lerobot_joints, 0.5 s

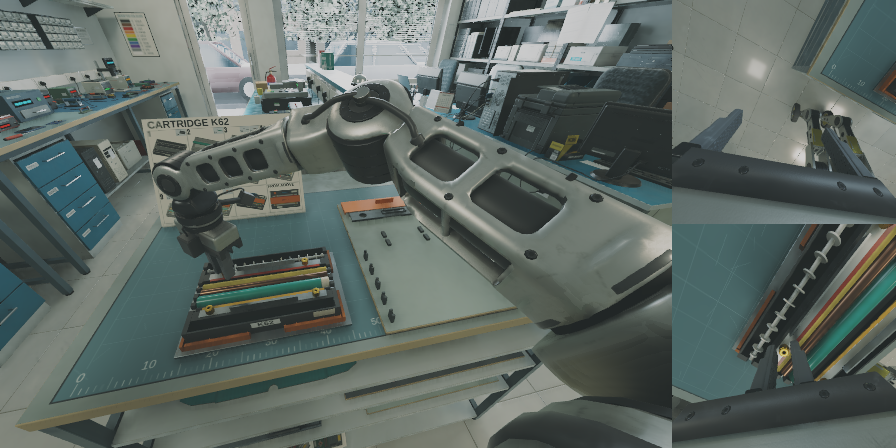R joints 103 -4 -120 59 118 -72 110, 515 30 63, 0 0 -100, -82 -57 0, 19. L joints 2 112 10 113 115 -92 25, 333 391 220, 0 0 -100, 0 -100 0, 110. Torso joints 421. Base. Head -25 37. Camera 119 -37 428, 72 -34 -60, -42 -91 0
{"right_j1.pos": 103.0, "right_j2.pos": -3.8, "right_j3.pos": -119.6, "right_j4.pos": 58.9, "right_j5.pos": 117.9, "right_j6.pos": -72.1, "right_j7.pos": 110.2, "right_grip.pos": 17, "left_j1.pos": 2.1, "left_j2.pos": 112.3, "left_j3.pos": 10.0, "left_j4.pos": 113.1, "left_j5.pos": 115.2, "left_j6.pos": -91.9, "left_j7.pos": 25.2, "left_grip.pos": 100, "t1.pos": 420.5, "forward.pos": 0.0, "left.pos": 0.0, "turn_left.pos": 0.0, "pan.pos": -25.1, "tilt.pos": 36.9}

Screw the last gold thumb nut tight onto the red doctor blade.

{"right_j1.pos": 100.0, "right_j2.pos": -2.4, "right_j3.pos": -113.9, "right_j4.pos": 58.9, "right_j5.pos": 111.3, "right_j6.pos": -75.1, "right_j7.pos": 49.1, "right_grip.pos": 17, "left_j1.pos": 2.1, "left_j2.pos": 112.2, "left_j3.pos": 10.0, "left_j4.pos": 113.2, "left_j5.pos": 115.1, "left_j6.pos": -91.8, "left_j7.pos": 25.2, "left_grip.pos": 100, "t1.pos": 421.4, "forward.pos": 0.0, "left.pos": 0.0, "turn_left.pos": 0.0, "pan.pos": -25.0, "tilt.pos": 36.9}
